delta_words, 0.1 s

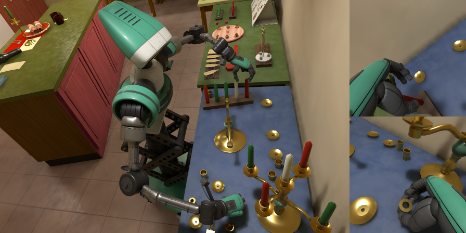R 21 995 457, -6 91 42, 99 -1 15, 22, tips 15 27 124, 24 64 125, 6 63 125, -10 40 64, -21 39 57. L 181 816 1013, 0 100 0, -98 0 20, 43, tips 15 -18 125, 24 -76 126, 6 -76 125, -10 -41 66, -22 -39 59. Base. Camera 1022, -15 70 70, 98 22 0

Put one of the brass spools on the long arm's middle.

R left 1 up 5 away 1 close 15t501512498i499495499m500493498r500500497l501500498 L right 0 close 1t500499500i500500500m500501500r500500499l500500500
